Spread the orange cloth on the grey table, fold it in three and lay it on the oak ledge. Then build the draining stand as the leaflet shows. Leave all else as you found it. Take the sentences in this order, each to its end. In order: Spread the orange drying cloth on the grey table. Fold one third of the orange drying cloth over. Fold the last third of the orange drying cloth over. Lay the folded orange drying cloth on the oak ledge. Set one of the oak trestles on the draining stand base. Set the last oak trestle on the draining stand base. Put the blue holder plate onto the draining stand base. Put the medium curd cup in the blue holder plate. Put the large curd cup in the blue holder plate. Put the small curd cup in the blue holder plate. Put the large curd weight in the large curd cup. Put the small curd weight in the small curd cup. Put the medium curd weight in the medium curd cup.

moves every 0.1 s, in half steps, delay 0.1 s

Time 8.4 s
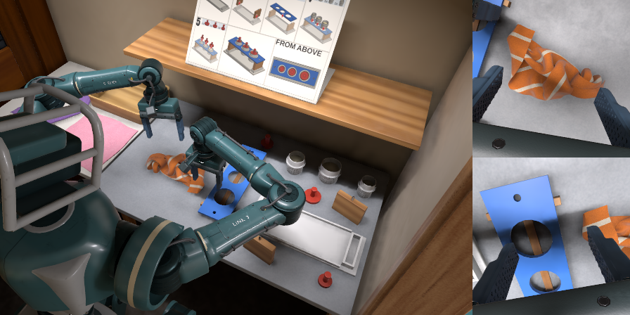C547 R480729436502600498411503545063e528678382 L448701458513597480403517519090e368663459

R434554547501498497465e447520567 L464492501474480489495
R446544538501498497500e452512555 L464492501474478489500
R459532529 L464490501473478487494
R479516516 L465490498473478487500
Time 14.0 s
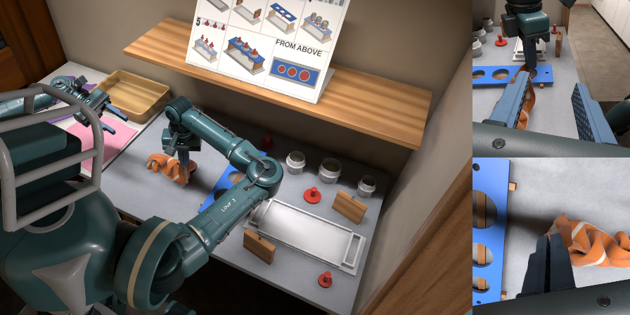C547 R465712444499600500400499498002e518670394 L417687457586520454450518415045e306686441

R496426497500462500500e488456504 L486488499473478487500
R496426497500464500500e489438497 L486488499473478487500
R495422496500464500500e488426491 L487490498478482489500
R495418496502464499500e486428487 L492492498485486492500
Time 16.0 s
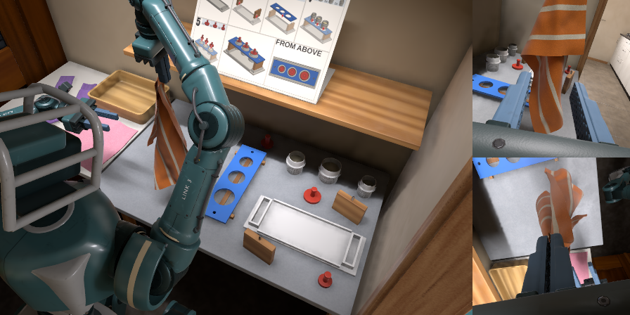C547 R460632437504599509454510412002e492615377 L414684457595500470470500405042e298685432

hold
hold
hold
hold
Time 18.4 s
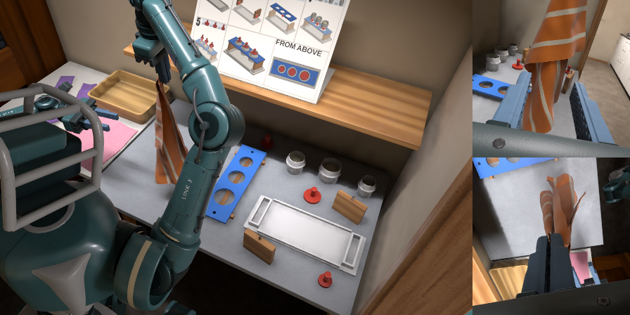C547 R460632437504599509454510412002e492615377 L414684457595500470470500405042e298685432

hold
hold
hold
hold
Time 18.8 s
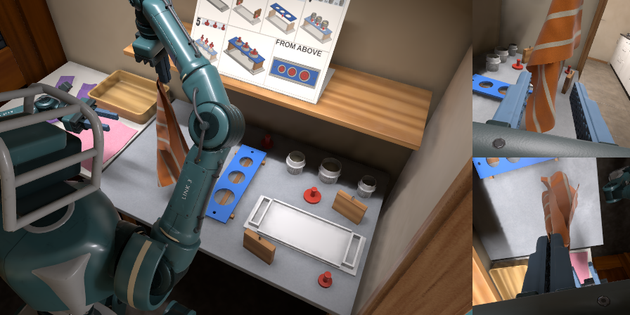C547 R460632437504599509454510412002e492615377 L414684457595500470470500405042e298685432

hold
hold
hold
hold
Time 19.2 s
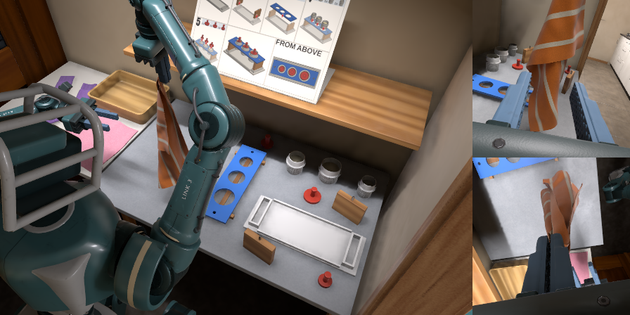C547 R460632437504599509454510412002e492615377 L414684457595500470470500405042e298685432

hold
hold
hold
hold
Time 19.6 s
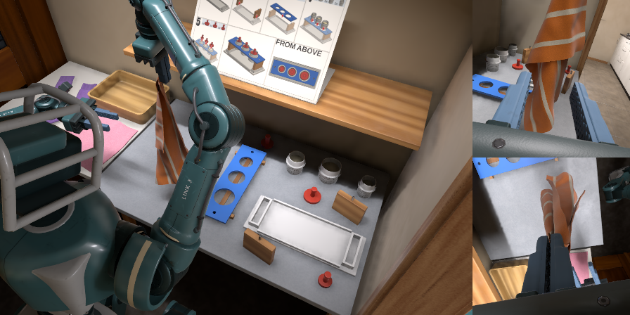C547 R460632437504599509454510412002e492615377 L414684457595500470470500405042e298685432

hold
hold
hold
hold
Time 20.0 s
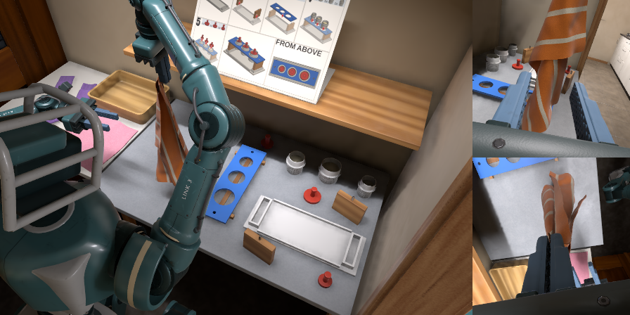C547 R460632437504599509454510412002e492615377 L414684457595500470470500405042e298685432

hold
hold
hold
hold
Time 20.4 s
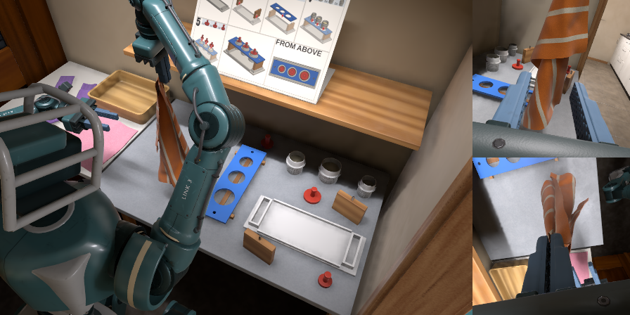C547 R460632437504599509454510412002e492615377 L414684457595500470470500405042e298685432

hold
hold
hold
hold
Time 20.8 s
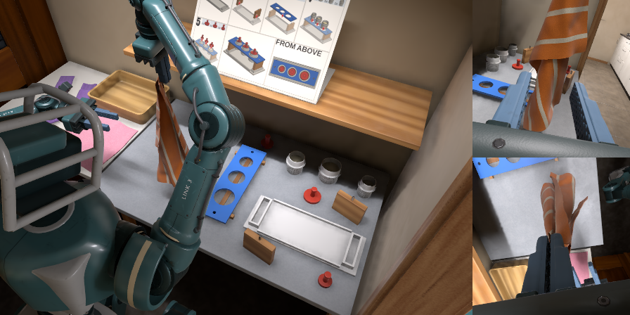C547 R460632437504599509454510412002e492615377 L414684457595500470470500405042e298685432

hold
hold
hold
hold
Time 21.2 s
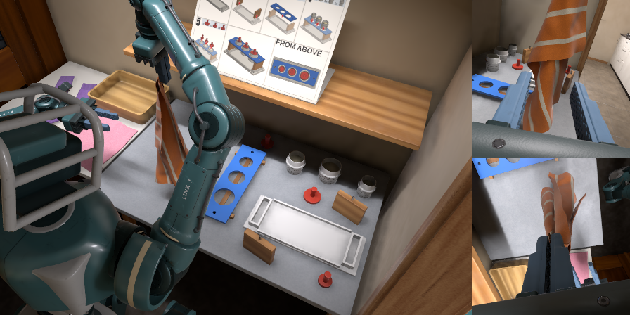C547 R460632437504599509454510412002e492615377 L414684457595500470470500405042e298685432

hold
hold
hold
hold
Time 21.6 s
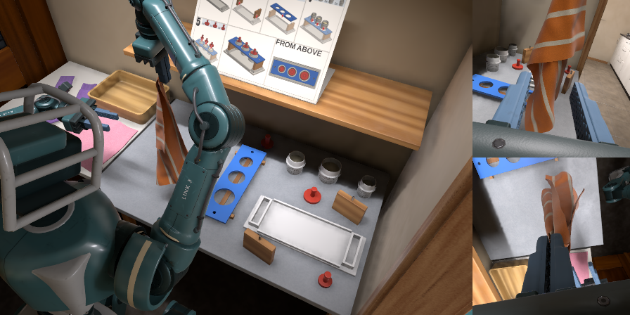C547 R460632437504599509454510412002e492615377 L414684457595500470470500405042e298685432

hold
hold
hold
hold
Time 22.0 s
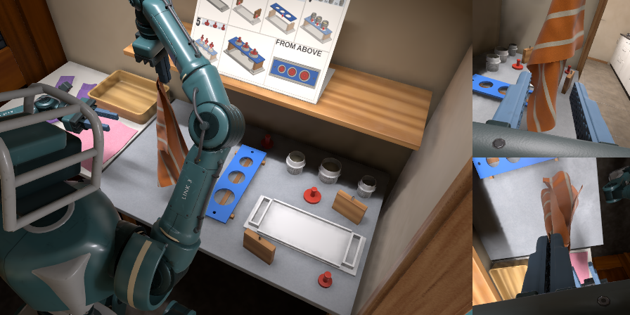C547 R460632437504599509454510412002e492615377 L414684457595500470470500405042e298685432

hold
hold
hold
hold
hold
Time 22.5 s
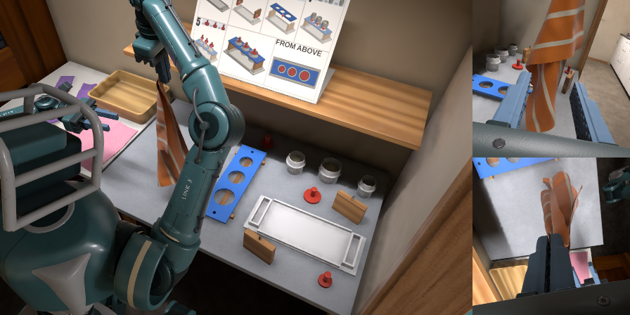C547 R460632437504599509454510412002e492615377 L414684457595500470470500405042e298685432

hold
hold
hold
hold
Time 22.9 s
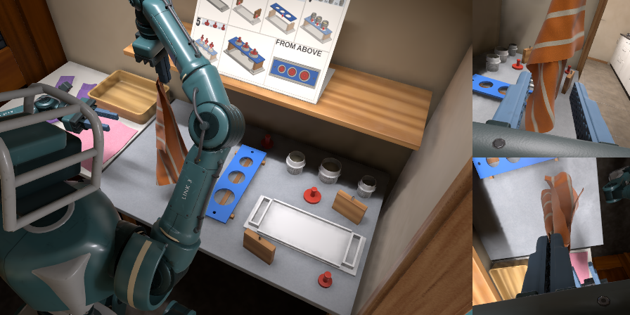C547 R460632437504599509454510412002e492615377 L414684457595500470470500405042e298685432

hold
hold
hold
hold
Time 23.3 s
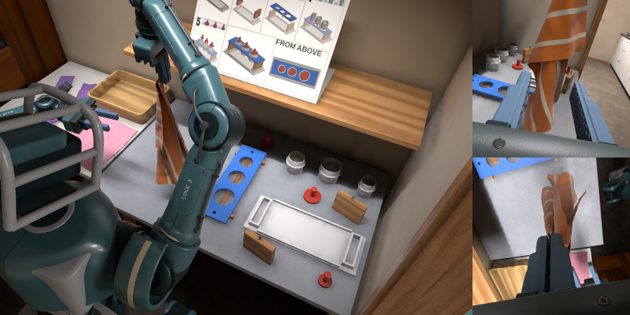C547 R460632437504599509454510412002e492615377 L414684457595500470470500405042e298685432

hold
hold
hold
hold
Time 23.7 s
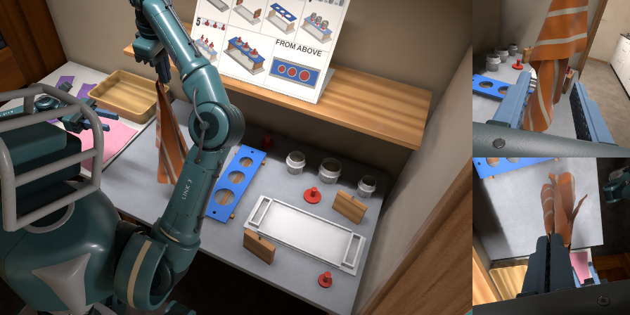C547 R460632437504599509454510412002e492615377 L414684457595500470470500405042e298685432

hold
hold
hold
R500500500500510500500 L504498498
R500500500501520502500 L509496495501498502500
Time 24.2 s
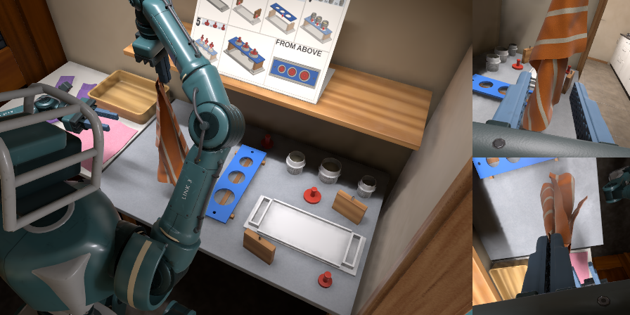C547 R460632437504599509453510412002e492615377 L414684457595500470470500405042e298685432

R500500500501530502500 L512494493502496504500
R500500500502534504500 L514494492500494504500
R500500500502538504500 L514494492500494504500
R500500500502540504500 L516494491500496504500
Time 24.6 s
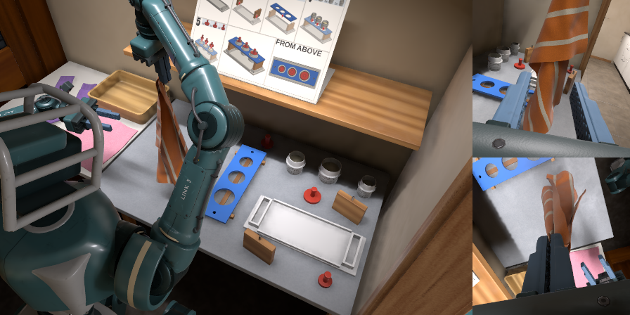C547 R460632437504599509435510425002e491614376 L416683456596502473473500404042e298685432

R500500500502540504500e493490490 L516494491502496504500
R500500500502538504500 L516494491502494504500
R500500500502538504500 L516494491500494504500
R500500500502538504500 L516494491500494504500
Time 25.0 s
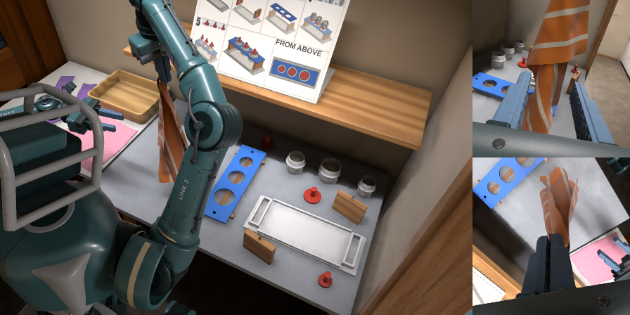C547 R460632437504600509416508446002e490613375 L420682454597505476476500403042e299684433

R501500502502538504500 L514494492500496504500
R500498500502540504500 L514494492502496504500
R500500500501540502500e490492490 L516494491502494504500
R500500500501538502500 L516496491500494504500
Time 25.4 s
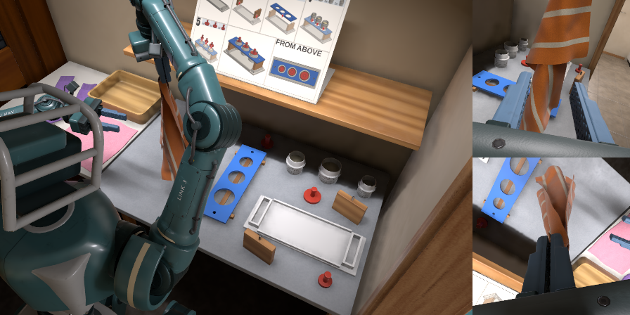C547 R460632437504600509404506472002e489612374 L423680452598508480479500402042e300683434

R500500500502538504500 L516494491501494506500
R500500500504538503500 L515494494
R502500499504538503500 L516494491500496504500
R500500500502538504500 L516496491500494504500
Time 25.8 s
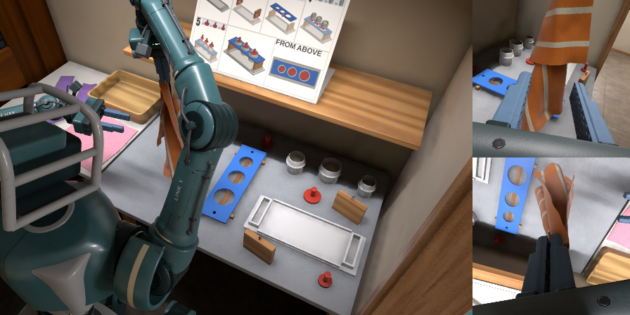C547 R460632437505599509400505499002e488611372 L426679450598512483483500401042e301681436

R500500500502540504500e489492492 L514494492502494504500
R500500500502540504500 L514494492502494504500
R500498500502538504500 L514494492500496504500
R500500500502536504500 L516492491500496504500
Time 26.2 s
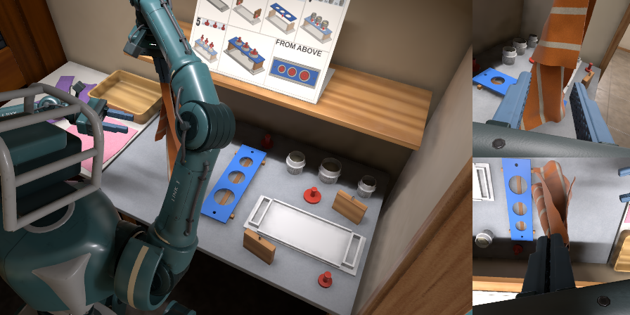C547 R460632437504599509404502527002e486609371 L429678449598515487487500401042e303679438

R500500500501532502500 L512494493500496504500
R500500500501524502500 L509496495501496502500
R500498500501512502500 L504498498
R500500500 L502500499
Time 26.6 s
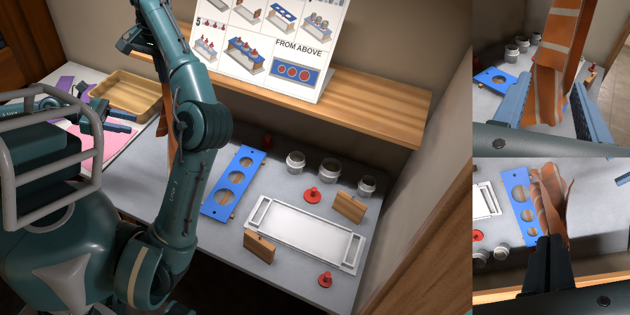C547 R460632437504599509411500546002e486609371 L432677447598517490490500401042e304676439

hold
hold
hold
hold
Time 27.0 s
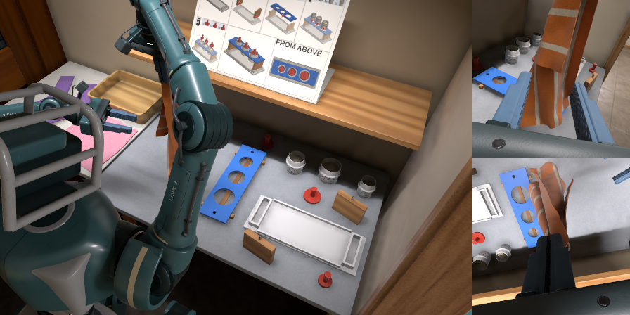C547 R460632437504599509411500546002e486609371 L432677447598517490490500401042e304676439

hold
hold
hold
hold
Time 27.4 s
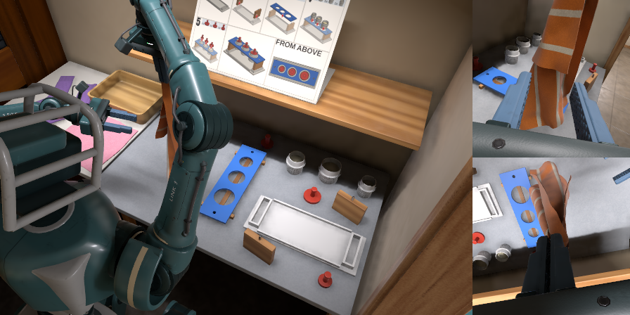C547 R460632437504599509411500546002e486609371 L432677447598517490490500401042e304676439

hold
hold
hold
hold
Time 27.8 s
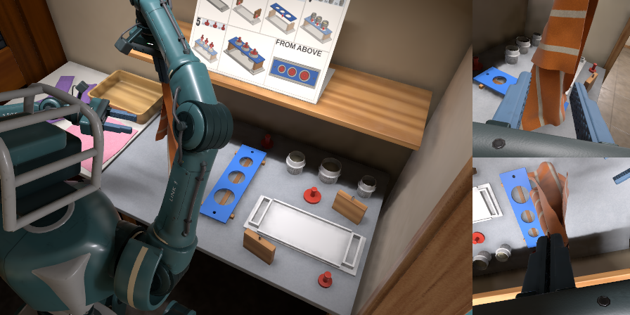C547 R460632437504599509411500546002e486609371 L432677447598517490490500401042e304676439

hold
hold
hold
hold
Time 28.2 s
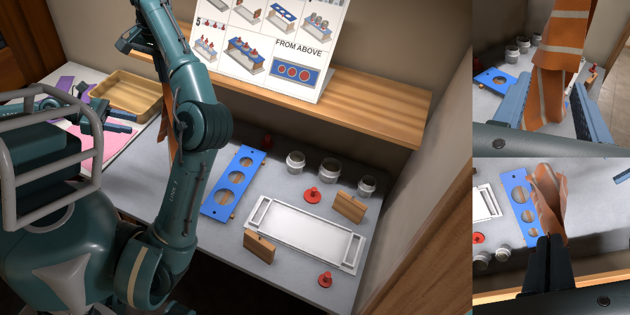C547 R460632437504599509411500546002e486609371 L432677447598517490490500401042e304676439

hold
hold
hold
hold
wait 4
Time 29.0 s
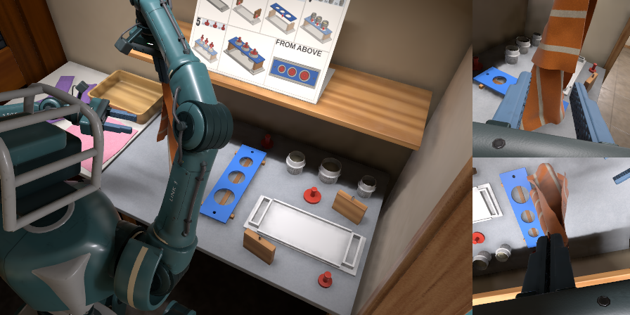C547 R460632437504599509411500546002e486609371 L432677447598517490490500401042e304676439

hold
hold
hold
hold
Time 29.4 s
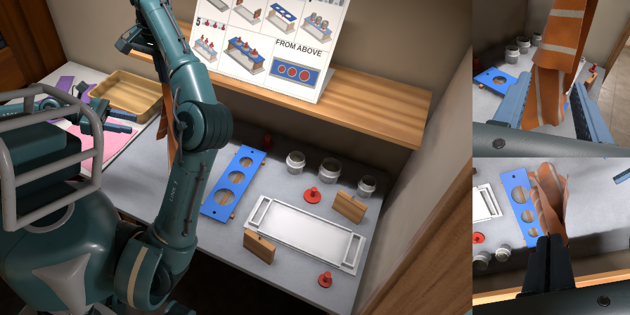C547 R460632437504599509411500546002e486609371 L432677447598517490490500401042e304676439

hold
hold
hold
hold
